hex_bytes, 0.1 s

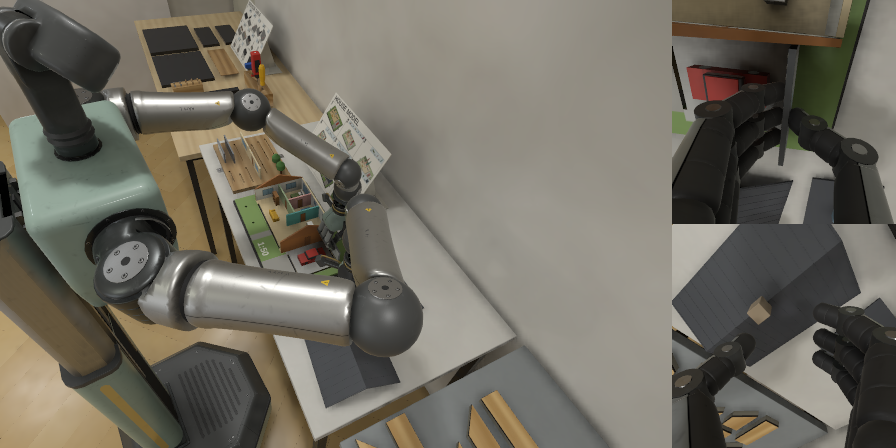R 92 835 517, 0 100 0, 26 0 96, 49, tips 0 -34 145, 23 32 146, 0 33 147, -23 33 147. L 52 933 789, -12 99 1, 89 10 44, 0, tips 0 11 144, 23 -6 146, 0 -6 146, -23 -6 146. Base. Camera 995, 5 73 68, 100 -7 0

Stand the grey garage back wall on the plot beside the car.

8008008008008008009C2800800800800800800800800800800800800802801814810803800FFF800800800800800800800800800800800800800800800
